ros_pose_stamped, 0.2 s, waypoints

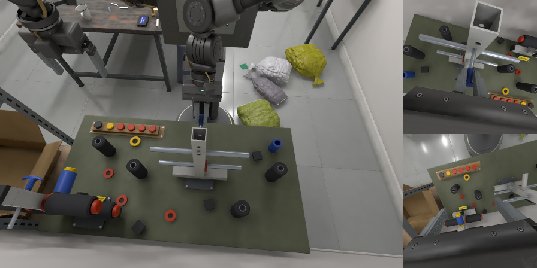R 472 -313 517, 0 0 -100, 0 100 0, 110. L 512 6 369, 50 0 -87, 0 -100 0, 15. Base. Camera 823 27 884, -45 -3 -89, -7 100 0
right_pose: {position: {x: 0.4719, y: -0.3131, z: 0.5169}, orientation: {x: 0.000, y: -1.000, z: 0.000, w: 0.000}}
right_gripper: {position: 0.1100}
left_pose: {position: {x: 0.5117, y: 0.0057, z: 0.3689}, orientation: {x: 0.966, y: 0.001, z: 0.257, w: 0.001}}
left_gripper: {position: 0.0149}
base: {forward: 0.0000, left: 0.0000, turn_left: 0.000}

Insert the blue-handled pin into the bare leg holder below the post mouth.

right_pose: {position: {x: 0.4721, y: -0.3131, z: 0.5168}, orientation: {x: 0.000, y: -1.000, z: 0.000, w: 0.000}}
left_pose: {position: {x: 0.5374, y: 0.0056, z: 0.3687}, orientation: {x: 0.966, y: 0.001, z: 0.257, w: 0.001}}
left_gripper: {position: 0.0000}
